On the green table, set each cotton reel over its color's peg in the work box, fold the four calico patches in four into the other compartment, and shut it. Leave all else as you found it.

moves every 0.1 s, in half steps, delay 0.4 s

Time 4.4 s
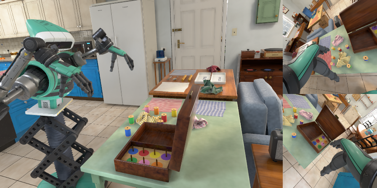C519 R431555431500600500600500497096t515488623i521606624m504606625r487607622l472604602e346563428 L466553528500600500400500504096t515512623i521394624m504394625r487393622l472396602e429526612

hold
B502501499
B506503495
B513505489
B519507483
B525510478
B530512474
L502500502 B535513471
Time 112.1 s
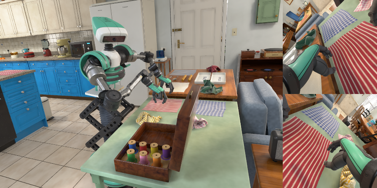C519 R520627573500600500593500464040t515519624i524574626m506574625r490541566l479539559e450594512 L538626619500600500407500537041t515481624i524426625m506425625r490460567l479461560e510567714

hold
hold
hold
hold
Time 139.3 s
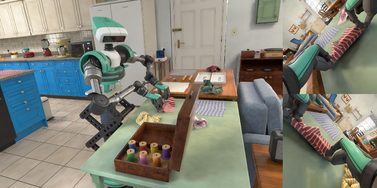C519 R518635567522597491597477488000t515536626i525547625m508550626r490543556l478541551e432596506 L534634609522597492426523563000t515462625i522449626m504452626r487453621l472451609e508575713

R473500510502500510500 L473498510504500509500
R475498509502500510500 L475498509504500509500
R475498509504500511500 L475498509504500509500
R475498507504500509500 L477498509502500510500
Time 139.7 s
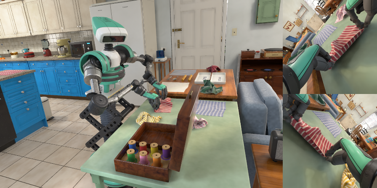C519 R512635569516599494598484487000t515536626i525547625m508550626r490543556l478541551e430596506 L528634611516599494424516563000t515462625i522449626m504452626r487453621l472451609e508575714

R477500507504500507500 L479500507502500508500
R483500506501500506500 L483500506503500505500
R489500504501500506500 L489500504503500505500
L496500501
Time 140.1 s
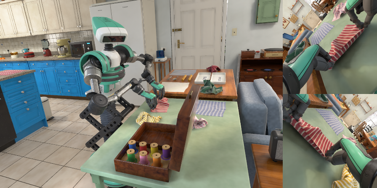C519 R506634571508600496599491487000t515536626i525547625m508550626r490543556l478541551e430596505 L523634613509600497423509564000t515462625i522449626m504452626r487453621l472451609e508573715

hold
hold
hold
hold
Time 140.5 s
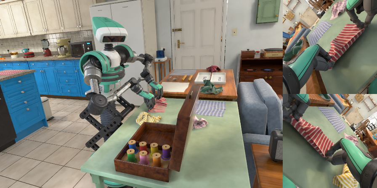C519 R503635572504600497599495487000t515536626i525547625m508550626r490543556l478541551e430596505 L519634614505600498423505564000t515462625i522449626m504452626r487453621l472451609e507573715

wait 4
Rt501515495i498498499m498496497r500499502l500499501 Lt501492497i499503499m500499499r500495501l499496501
Rt500501498i500509501m499507499r500499504l501498506 Lt500503498i500490501m500488499r500488501l499490501
Rt500491499i501517501m499516499r500498508l501498505 Lt500510499i500486500m500483499r500484501l500484501
Rt500488500i500518501m499517500l500499503 Lt500513500i500484500m500484500r501489500
Rt500490500i499512499m499511500r500499505l500500502 Lt500509501i500491499r500491499l500493499
Ri499504499m499503500r500500502 Ll501495499
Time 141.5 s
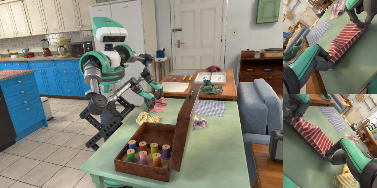C519 R503635572504600497599495487000t515537625i524549625m508550626r490542557l478541552e430596505 L520634614505600498423504564000t515462625i521448626m504451626r487450622l472448609e507573715

Rr500500502l501500502 Lr500497500
Rr500500501
Rl500500502
hold
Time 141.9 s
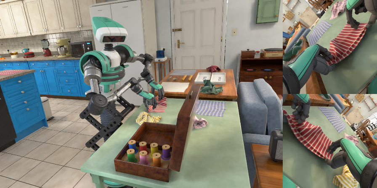C519 R503635572504600497599495487025t515527624i524567625m506567625r490540565l478539557e430596505 L520634614505600498423504564025t515473624i521433626m504433625r488435621l472434609e507573715

Rl500500501
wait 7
R494500501503500505500 L495498503501500506500
R489500504507500515500 L487498505505500513500
R483498506509500523500 L483498508509500523500
R479498508510500529500 L481498508512500528500
R479492508512500530500 L479494508512500530500
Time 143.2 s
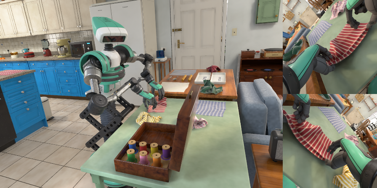C519 R503635572504600497599495487025t515526624i524567625m506567625r490540566l478539559e430596505 L520634614505600498423504564026t515473625i521433625m504433625r488433622l473431609e507573715

R481484506512500530500 L479486507510500529500
R482472504509500525500e520488498 L483474508509500525500
R486464503508500519500 L489466506508500521500
R492462502507500515500 L493466506505500515500
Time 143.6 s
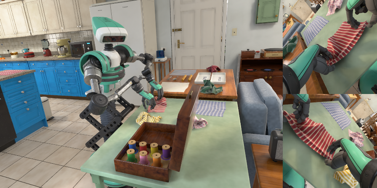C519 R499635574489599503599511487025t515526624i524567625m506567625r490540566l478539559e431596505 L516634616490599504423490563026t515473625i521433625m504433625r488433622l473431609e508571715

R494468499505500513500 L495468503505500513500
R496474499502500510500 L497474503504500509500
R496482499501500506500 L498482502503500505500
R498490500 L498490502501500504500
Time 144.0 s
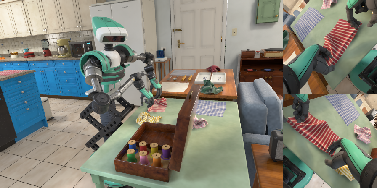C519 R495629575472595510595529488025t515526624i524567625m506567625r490540566l478539559e435594505 L512629617472596511427472562026t515473625i521433625m504433625r488433622l473431609e510569713

hold
hold
hold
R506492501502492498500t500494500i500507500m500507500 L508492500500502498500t500505500i500495500m500495500r500495500l500494500
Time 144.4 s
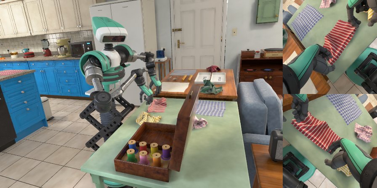C519 R494624575465593513593536489025t515526624i524567625m506567625r490540566l478539559e438593505 L511624618466593514429465561026t515473625i521433625m504433625r488433622l473431609e511567713

R511484502503484493500t500488500i500512500m500512500 L517484503t500511500i500489500m500489500r500489500l500489500
R517476503504478489500t500484500i500516500m500516500 L528474504499502496500t500515500i500485500m500485500r500485500l500485500
R521470504503472487500 L532468506497502495500t500512500i500488500m500488500r500488500l500490500
R523468503503468485500 L536464507497504495500
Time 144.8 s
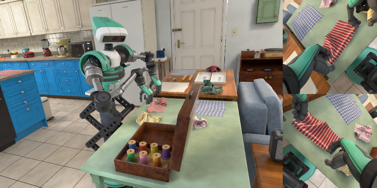C519 R494623575465593513593536490026t515526624i524567625m506567625r490540566l478539559e438593505 L511623618465593513429464561026t515474625i521433625m504433625r488433622l473431609e511567713

R523468503505468485500 L534466507497504495500t500503500l500497500
R521474504505468487500 L536466507497504495500l500498500
R520478506503468487500 L536464507497502495500
R520482506504468489500 L536464507497502495500
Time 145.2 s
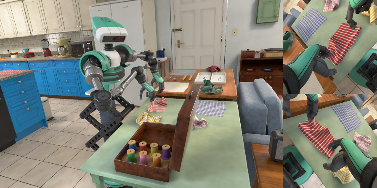C519 R498618575471595509596529507058t515510624i524584625m506584625r490540566l478539559e439591504 L517617619468594513429468563057t515489625i521417625m504417625r488417622l472415609e510564714

R520486508504468489500 L536466507497504495500
R518490508502466489500 L536468507494504493500
R516492509502466489500 L537468509494504493500
R516496507502466491500 L539468508496506491500
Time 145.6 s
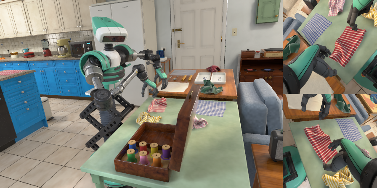C519 R503613576479598506593518531060t515509624i524584625m506584625r490540566l478539559e439589503 L524610621472595511430472565060t515491625i521416625m504416625r488416622l472413609e509562716

R518498506500466492500 L539468508496506491500
R518498506500468492500 L539470508496506489500
R516498509500466492500 L539470508494506489500
R514498509500466492500 L539472508494506489500
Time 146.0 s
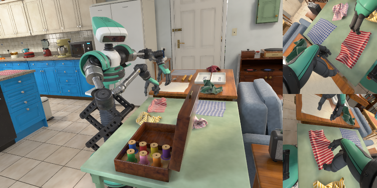C519 R507611578485599503584511553060t515509624i524584625m506584625r490540566l478539559e441588503 L533603622477597509431477568060t515491625i521416625m504416625r488416622l472413609e508559718

R514500509500466492500 L539472508493508487500
R516500509502466491500 L540472508495508487500e495486505
R516500507502466491500 L539472508495506487500
R515498505500470492500 L537474509494506489500
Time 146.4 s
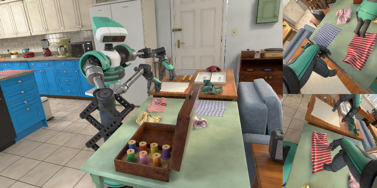C519 R511611579490600500569506572060t515509624i524584625m506584625r490540566l478539559e443588504 L541597624485599506432485572060t515491625i521416625m504416625r488416622l472413609e507558719

R511500506501472494500 L532478507494506491500
R509500506501478496500 L526482507496504493500
R507500505499484496500 L517486505498504492500
R504498501 L509492502499502496500
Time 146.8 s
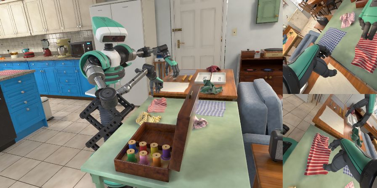C519 R514611581497600500550502587060t515509624i524584625m506584625r490540566l478539559e446588506 L550592625495600503435494576060t515491625i521416625m504416625r488416622l472413609e506555721

hold
hold
hold
L500500500
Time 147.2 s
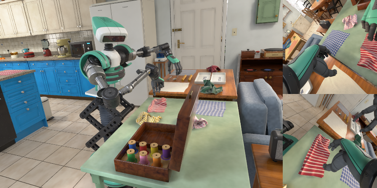C519 R516611582500600499537501593060t515509624i524584625m506584625r490540566l478539559e449588508 L555588626500600501438500578060t515491625i521416625m504416625r488416622l472413609e505555721

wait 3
Ri500501500
Rt500495501i499506502m500504501r500499505l501500501
Rt500488501i498511501m499511501r499501525l502497513
Rt500483499i498516499m498517500r496527550l499509538
Rt500485498i498514498m498517499r497558547l493541546
Ri499509498r499557526l492564526
Rr501533505l492551503
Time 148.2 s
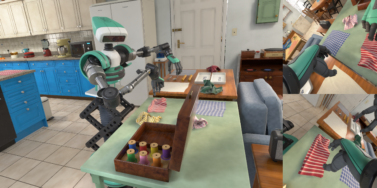C519 R516611582500600499537501593064t515508624i524587626m506585625r490540568l479539560e450588508 L555588626500600500438500578060t515491625i521416625m504416625r488416622l472413609e505555721

Rr501515498l500523495
Rr500509498l501507497
R500500502t500506501i500494501m500497500r500501499l502486505
R502512508500496500500t500512501i500488501m500492500r500492500l500494503
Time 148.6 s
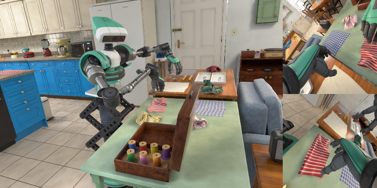C519 R516611582500600499537501593096t515489623i521605624m504605625r487590623l473577610e450588508 L555588626500600500438500578060t515491625i521416625m504416625r488416622l472413609e505555721

R506524517500494500500t500515501i500485501m500488500r500488500l500495502
R508540529500490500500t500513500i500487500m500488500r500489500l500496501
R512550536500488500500t500512500i500489500m500488500r500489500l500491502
R512558536500488500500t500506500i500495500m500488500r500490500l500493501
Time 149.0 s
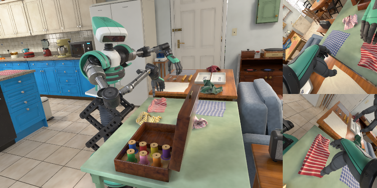C519 R516611582500600499537501593096t515490623i521604625m504605625r488604622l472597606e450588508 L555588626500600500438500578060t515491625i521416625m504416625r488416622l472413609e505555721

R509560535500488500500i500499500m500499500r500495500
R505560523t500508500i500496500m500501500r500497500
R502554512t500499500i500499500m500499500
R501546504t500505500i500497500m500495500
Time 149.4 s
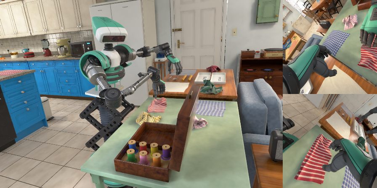C519 R518618587500600499531501595065t515507624i521585625m504590625r488589622l472588609e452591512 L555588626500600500438500578060t515491625i521416625m504416625r488416622l472413609e505555721

R500532500t500498500i500501500m500499500
R500518500i500501500m500498500
Rt500498500i500501500m500498500
R500500500
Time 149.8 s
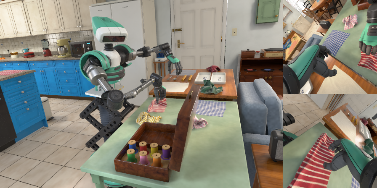C519 R520631592500600499526501597056t515513624i521582625m504587625r488583622l472584609e453596516 L555588626500600500438500578060t515491625i521416625m504416625r488416622l472413609e505555721

hold
R500498500500498500500
R500502500
R500504500
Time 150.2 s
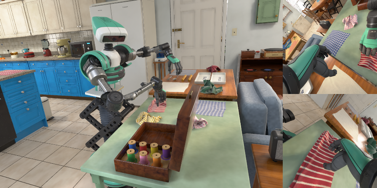C519 R520636593500600499526501597055t515512624i521582625m504582625r488583622l472584609e452597517 L555588626500600500438500578060t515491625i521416625m504416625r488416622l472413609e505555721

R498506500
R500506500
R500506500
R500506500
R498508500
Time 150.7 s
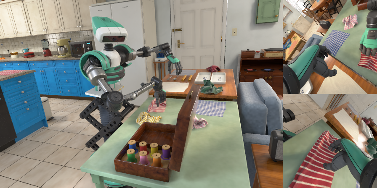C519 R520636593500600499525501597055t515512624i521582625m504582625r488583622l472584609e452597517 L555588626500600500438500578060t515491625i521416625m504416625r488416622l472413609e505555721

hold
R500506498
hold
Rm500501501
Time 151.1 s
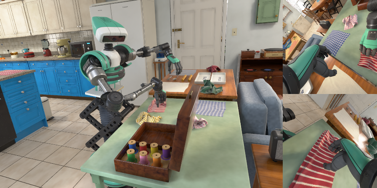C519 R520637593500600500525500597055t515512624i521582625m504581625r488583622l472584609e452598517 L555588626500600500438500578060t515491625i521416625m504416625r488416622l472413609e505555721

hold
hold
Rm500502500
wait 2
R500506498500500500500
R498506498504500499500
Rm499501501
hold
R500508500m500499500
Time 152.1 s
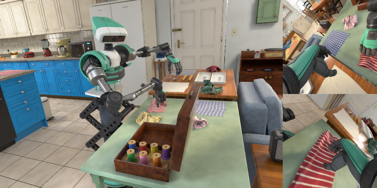C519 R520637593501600500525500597055t515512624i521582625m504582625r488583622l472584609e452598517 L555588626500600500438500578060t515491625i521416625m504416625r488416622l472413609e505555721

hold
R500506498
R500506498502500500500
Rm500499500
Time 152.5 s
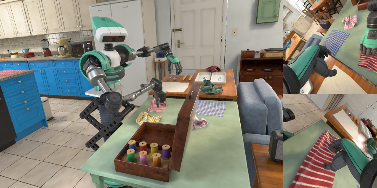C519 R520637593501600502525498597056t515512624i521582625m503583626r488583622l472584609e451598517 L555588626500600500438500578060t515491625i521416625m504416625r488416622l472413609e505555721

hold
hold
hold
Rt500505500i500495500m500495500r500495500l500495500
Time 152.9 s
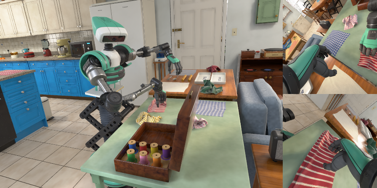C519 R520637593501600502525498597056t515511624i521582625m504582625r488583622l472584609e451598517 L555588626500600500438500578060t515491625i521416625m504416625r488416622l472413609e505555721

R498506498500500502500
Ri500495500m500495500r500495500l500495500
R498506500500500500500t500505500i500495500m500495500r500495500l500495500
Ri500495500m500495500r500495500l500495500
Rt500505500i500495500m500495500r500495500l500495500
R500508500t500505500i500495500m500495500r500495500l500495500
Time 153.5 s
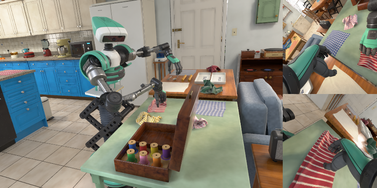C519 R520637592501600501525498597050t515513624i521578625m504577625r488578622l472580609e451598517 L555588626500600500438500578060t515491625i521416625m504416625r488416622l472413609e505555721

Rt500505500i500495500m500495500r500495500l500495500
Rt500506500i500495500m500495500r500495500l500495500
R498506498t500506500i500495500m500495500r500495500l500495500
Rt500506500i500495500m500495500r500495500l500495500
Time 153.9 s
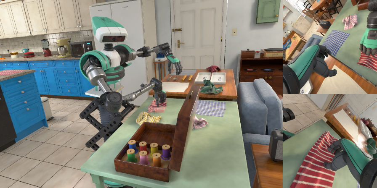C519 R520637593501600501525498597041t515516624i521573625m504571625r488572622l472573609e451598517 L555588626500600500438500578060t515491625i521416625m504416625r488416622l472413609e505555721

Rt500506500i500494500m500495500r500494500l501495500
Rt500507500i500494500m500495500r499494500l501495500
Rt501507500i500494500m500495500r500494500l500495500
Rt501507500i500494500m500494500r500494500l500495500
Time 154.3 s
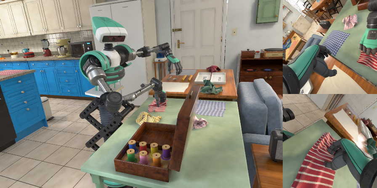C519 R520637593501600501525498597031t515520625i521567626m504565625r488566622l472567609e451598517 L555588626500600500438500578060t515491625i521416625m504416625r488416622l472413609e505555721

Rt501508500i500494500m500494500r500494500l500495500
Rt500508500i500493500m500494500r500494500l500495500
Rt500508499i500493499m500494499r500494500l500495500
Rt500508499i500493499m500494499r500494499l500495500
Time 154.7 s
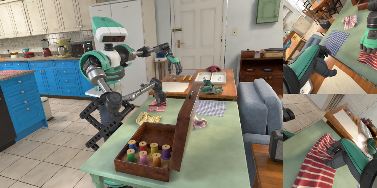C519 R520637593501600501525498597019t514525625i521560626m504559626r488558622l472560609e451598517 L555588626500600500438500578060t515491625i521416625m504416625r488416622l472413609e505555721

Rt501508500i500494499m500495500r500495499l500494500
R500506500t501504499m500498500
Rt501509497i499495498m500498499
Rt501514496i499492497m500496498
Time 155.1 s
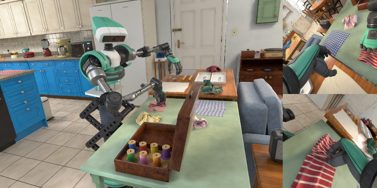C519 R520637593501600501525498597004t514532625i521552626m504551625r488551622l472554609e451598517 L555588626500600500438500578060t515491625i521416625m504416625r488416622l472413609e505555721

Rt502516496i499492497m501495498
hold
hold
hold
hold
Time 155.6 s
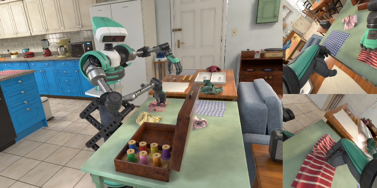C519 R520637593501600501525498597001t514534625i521550626m503549626r488547621l472549609e451598517 L555588626500600500438500578060t515491625i521416625m504416625r488416622l472413609e505555721

R498498500
R498486500
R500470500
R500460498
R498456500
R500454500
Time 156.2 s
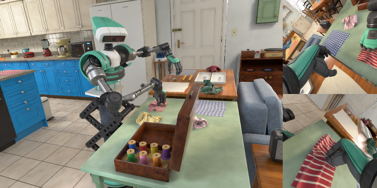C519 R520637593501600501525498597000t514534625i522550626m505549626r488547621l472549609e451598517 L555588626500600500438500578060t515491625i521416625m504416625r488416622l472413609e505555721

R500456500
R500456500
R500456500
R500456500
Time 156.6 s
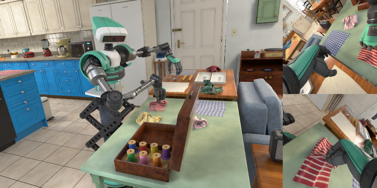C519 R519629593501600502525498597000t514534625i521550626m505549626r488547621l472549609e453596516 L555588626500600500438500578060t515491625i521416625m504416625r488416622l472413609e505555721

R498456500
R498456500
R500454500
R500456502
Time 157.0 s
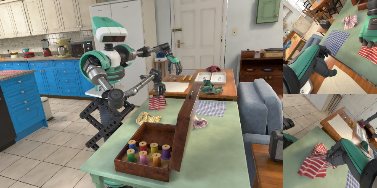C519 R520620592501600502525498597000t514534625i521550626m505549626r488547621l472549609e455593515 L555588626500600500438500578060t515491625i521416625m504416625r488416622l472413609e505555721

R500460500
R500464500
R500472500
R500480500
